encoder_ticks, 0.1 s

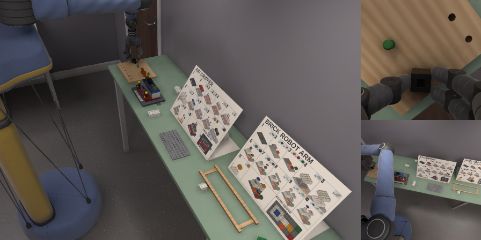R joints 83 2 -113 71 -66 1 42, 805 127 46, 0 0 -100, -47 88 0, 25, tips 0 -24 177, 15 23 178, -15 23 178. Torso joints 912. Base. Camera -207 -1364 1004, 54 54 -65, 73 -69 4
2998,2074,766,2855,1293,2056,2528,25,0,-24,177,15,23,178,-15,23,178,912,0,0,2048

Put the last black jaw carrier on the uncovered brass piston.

3001,2077,769,2862,1290,2056,2530,8,0,-9,171,15,12,174,-15,12,174,912,0,0,2048
